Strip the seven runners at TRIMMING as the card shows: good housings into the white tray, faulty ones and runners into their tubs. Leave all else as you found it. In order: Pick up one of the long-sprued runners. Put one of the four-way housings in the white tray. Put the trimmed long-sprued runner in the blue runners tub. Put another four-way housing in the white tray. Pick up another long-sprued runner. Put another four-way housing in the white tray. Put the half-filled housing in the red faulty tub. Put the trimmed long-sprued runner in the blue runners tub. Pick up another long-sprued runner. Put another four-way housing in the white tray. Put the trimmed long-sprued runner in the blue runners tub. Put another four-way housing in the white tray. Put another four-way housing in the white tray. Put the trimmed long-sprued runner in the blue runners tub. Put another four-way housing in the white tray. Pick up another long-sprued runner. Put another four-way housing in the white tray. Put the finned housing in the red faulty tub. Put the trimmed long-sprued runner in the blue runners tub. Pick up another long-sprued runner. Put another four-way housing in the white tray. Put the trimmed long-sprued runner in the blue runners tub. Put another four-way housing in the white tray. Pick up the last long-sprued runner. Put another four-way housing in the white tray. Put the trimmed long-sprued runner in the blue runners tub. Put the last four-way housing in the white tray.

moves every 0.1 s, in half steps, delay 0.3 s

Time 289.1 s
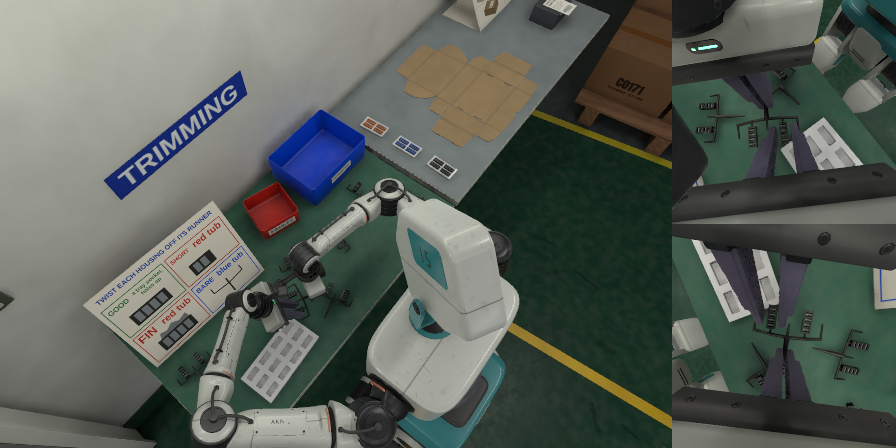C561 R469822368500600499456501590006e525765417 L459820355541589521545500411023e430735270

hold
L500500500494500497500
L500500500482500492500
L499500503473500488500
L499500503471500484500
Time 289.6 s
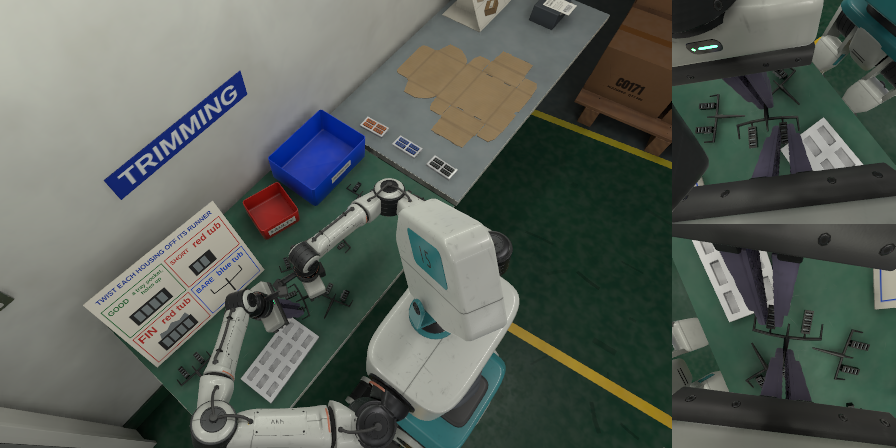C561 R469822368500600499456501590006e525765417 L459820355542589520545499411013e430735270

L501500502472500486500
L499502498473500488500
L487500489479498491500e501522527
L463496470493494499500
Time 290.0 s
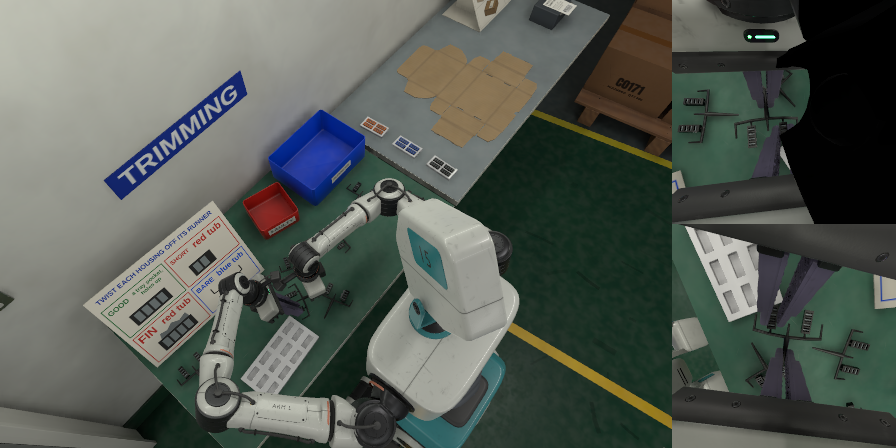C561 R469822368500600499456501590006e525765417 L459819355551586503543477413013e430736281

L445498450504488507500
L444504435511480512500
L448512426513476516500
L449512423515474515500e514496371
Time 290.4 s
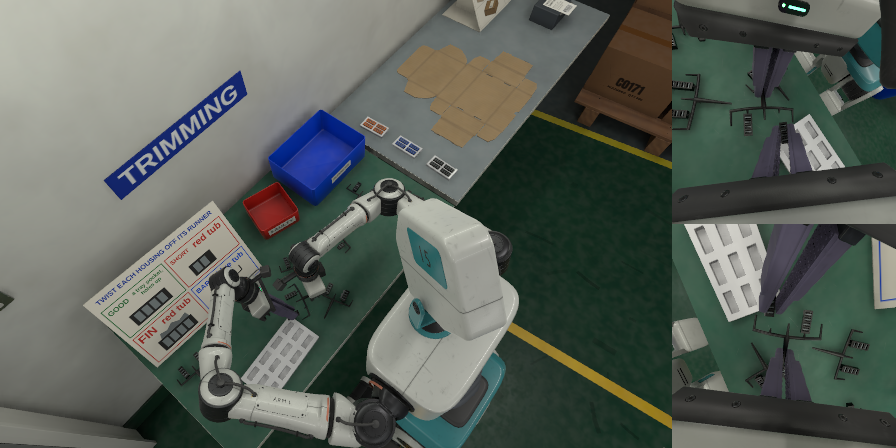C561 R469822368500600499456501590006e525765417 L453819351554584495545466417013e430740286

L449514423515474515500
L450514422514474513500
L450514422516476512500
L449514425516476509500
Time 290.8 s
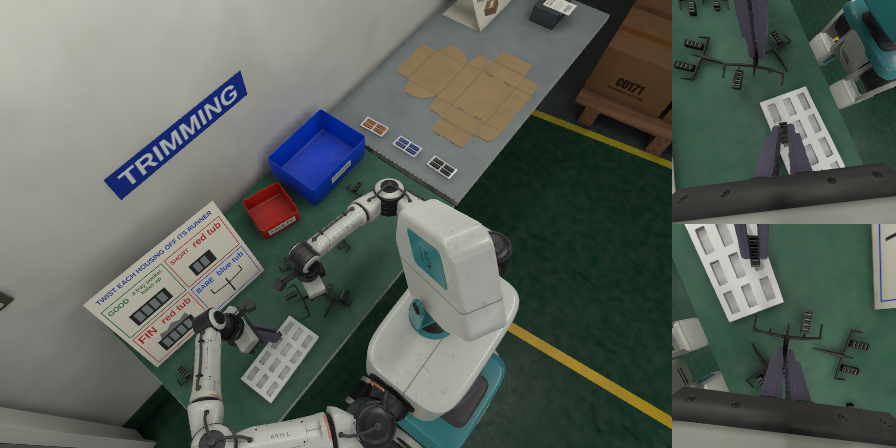C561 R469822368500600499456501590006e525765417 L441821335543589514563481425013e431739260

L455512436514478508500
L468508451510484506500
L480504472506490503500
L491502489
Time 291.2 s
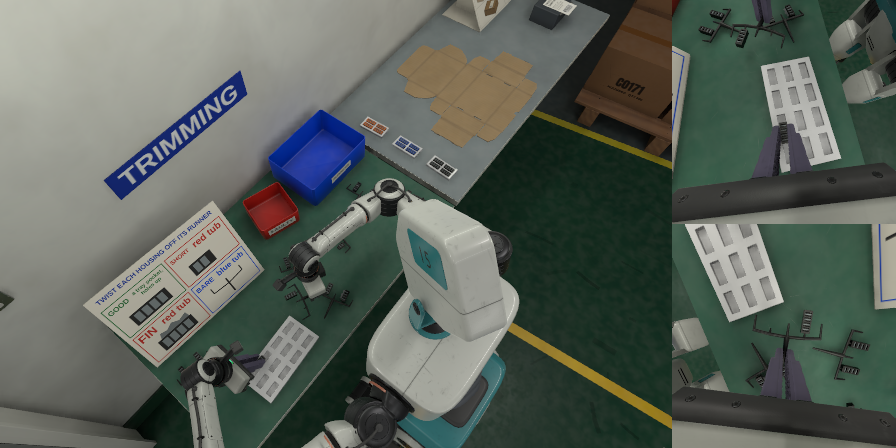C561 R469822368500600499456501590006e525765417 L430824318531589533577496437013e440745233

hold
hold
L498510501
L497520499
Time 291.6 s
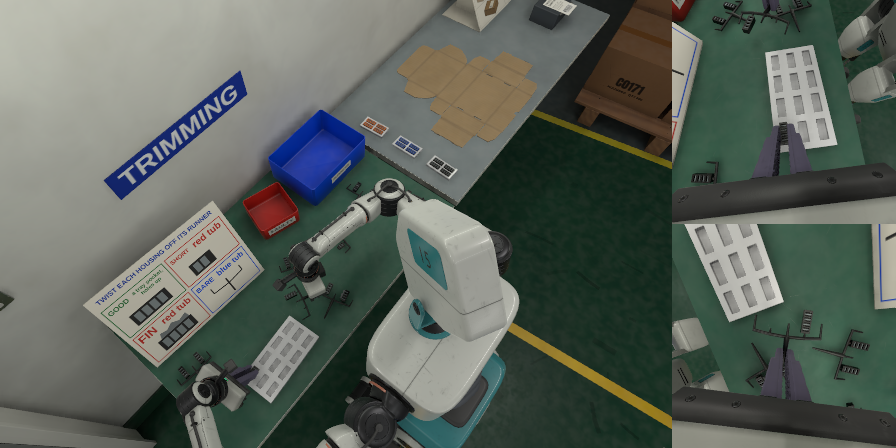C561 R469822368500600499456501590006e525765417 L427825313527588538581500442013e446749224

L499520498
L500516500
hold
hold
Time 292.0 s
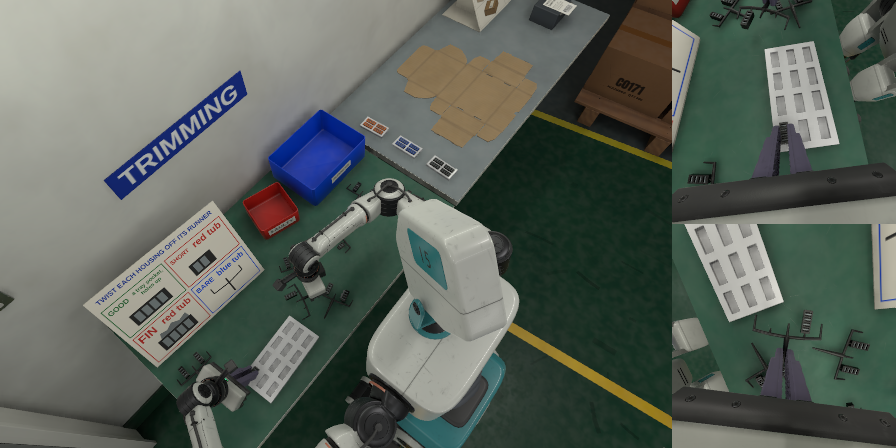C561 R469822368500600499456501590006e525765417 L426828313528588538581500442013e446749225

hold
L500500500500500500510
hold
hold
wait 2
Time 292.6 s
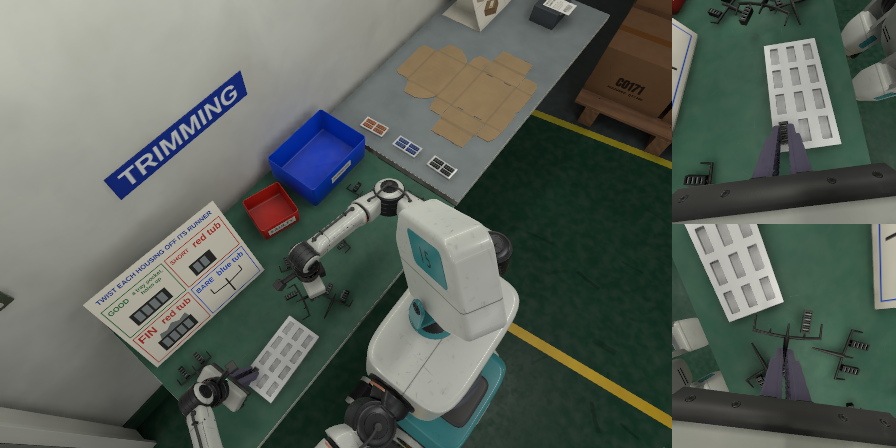C561 R469822368500600499456501590006e525765417 L426829313527588538581500442013e446749225

hold
L502488504
L504468507
L508462523500506500500
L515472549498514501500
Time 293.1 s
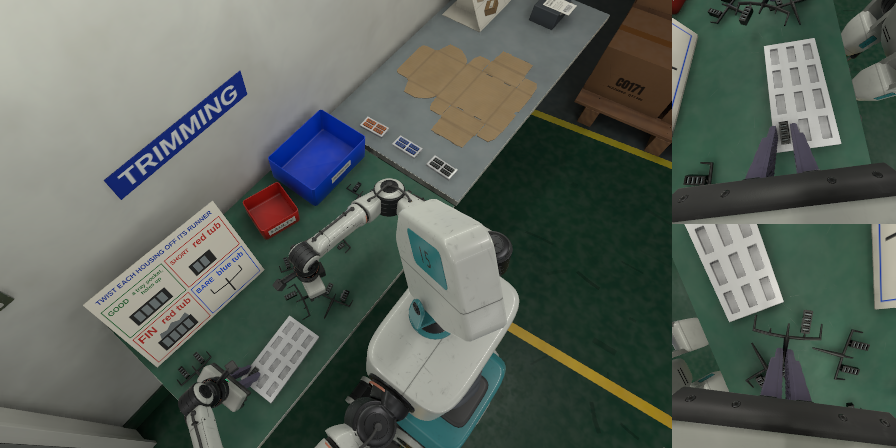C561 R469822368500600499456501590006e525765417 L426829313527588538581500442023e446749225

L524480573498520501500
L531480590498524501500
L533480596499528503500
L534478598501528502500
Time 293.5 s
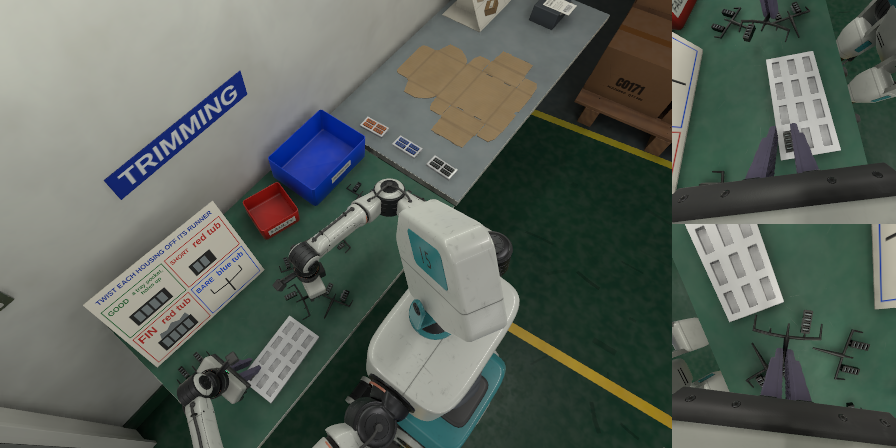C561 R469822368500600499456501590006e525765417 L428823318529589536578500438023e443747229

L535480597502528499500e469476606
L534480598502528499500
L535480597502526499500
L543484590502522499500
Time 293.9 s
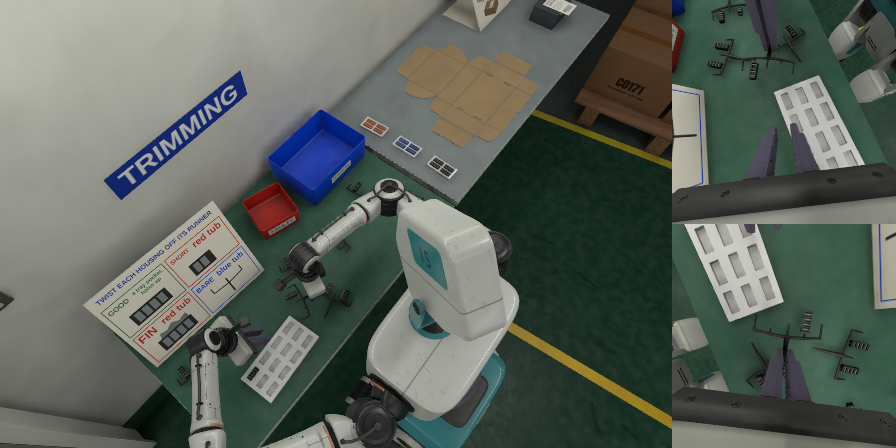C561 R469822368500600499456501590006e525765417 L435818339535589528564500423023e433742249

L544492572502516499500
L540502544
L528504521
L513502507
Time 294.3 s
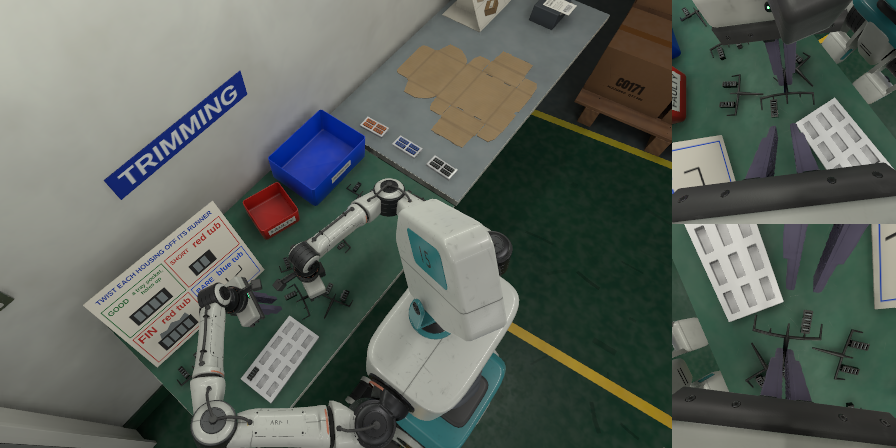C561 R469822368500600499456501590006e525765417 L444814360541589521547499412023e430739273

L504500503
hold
hold
L505514502501500497500e499504503
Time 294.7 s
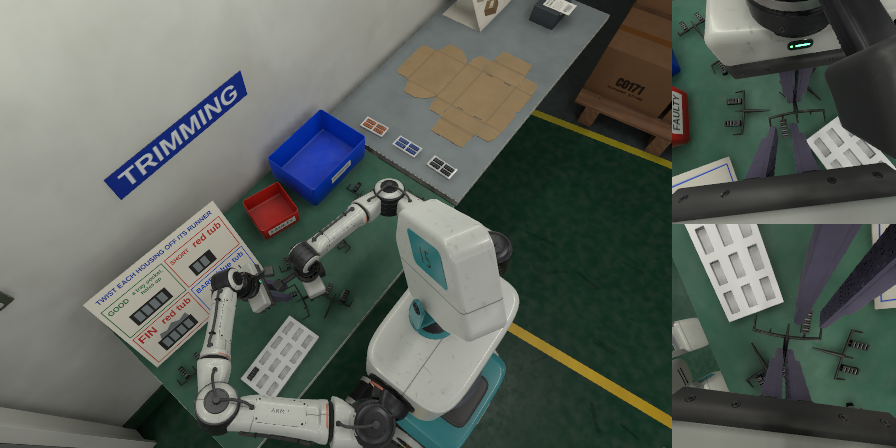C561 R469822368500600499456501590006e525765417 L450815366541589520544500410023e430739280

L509528504503500496500e498510505
L510528506503500496500
L509520504503500496500
L504510503
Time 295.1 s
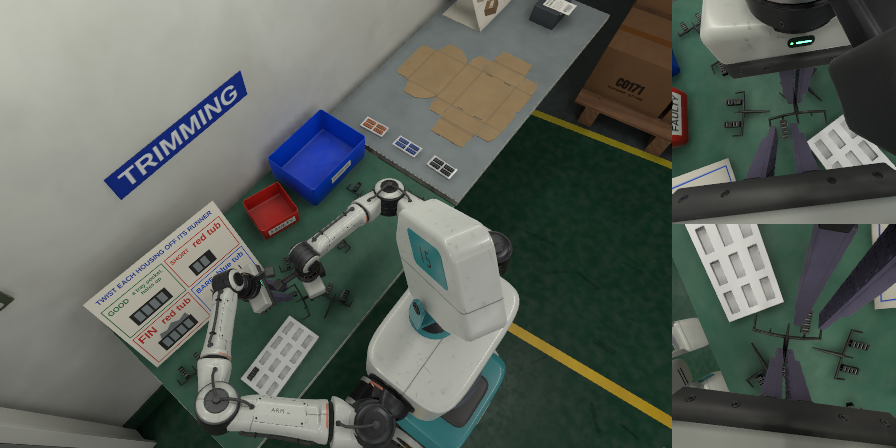C561 R469822368500600499456501590006e525765417 L451817367543588521545499410023e430739280

hold
hold
hold
L500500500500500500477
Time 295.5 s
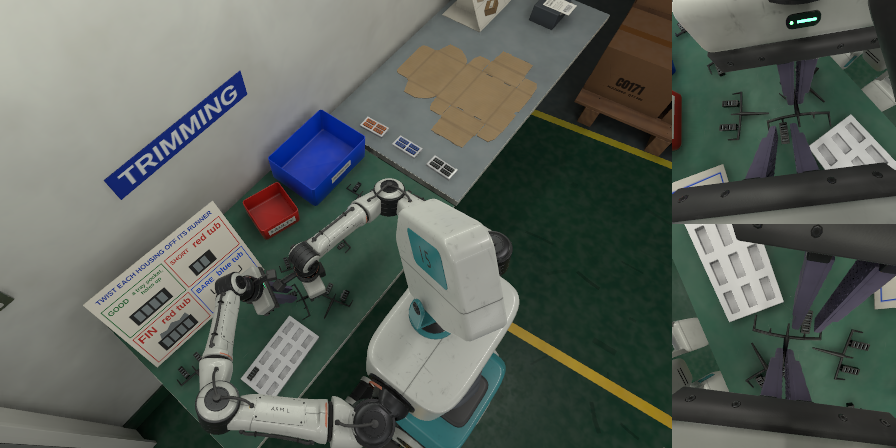C561 R469822368500600499456501590006e525765417 L453820367544587522545500410023e429742280

hold
hold
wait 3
L500500500494500497500
L500500500482500492500
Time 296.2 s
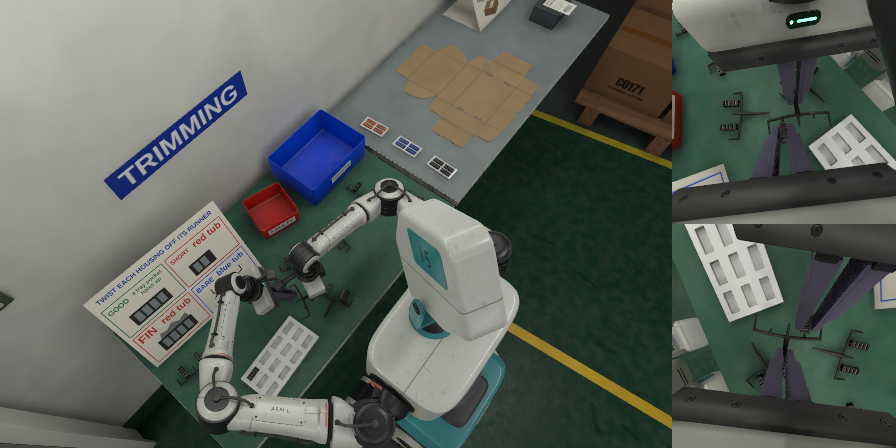C561 R469822368500600499456501590006e525765417 L452820368544587522545500411013e429742280

L501500502474502487500
L501500502471502484500
L500502500469500485500
L500504500470500487500
